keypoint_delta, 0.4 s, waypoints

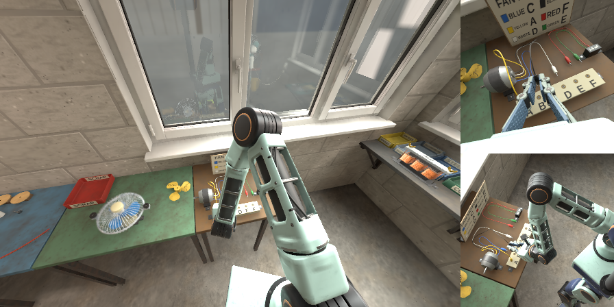R -21 724 414, 2 68 73, 100 -4 1, 12. Base. Camera 1581, 0 68 73, 100 0 0

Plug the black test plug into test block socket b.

R487537457517456534493457532 B500500500
